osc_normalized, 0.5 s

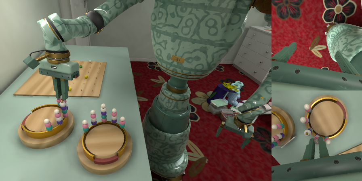R 563 -255 946, 16 5 -99, 32 -95 0, 13. L 88 354 655, 0 1 -100, 0 -100 -1, 110. Base. Camera 803 160 1282, -72 -39 -57, -53 85 8

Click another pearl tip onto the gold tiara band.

[-0.001, -0.001, -0.029, 0.000, 0.000, 0.000, 1.00, 0.000, 0.000, 0.000, 0.000, 0.000, 0.000, -1.00, 0.000, 0.000, 0.000]
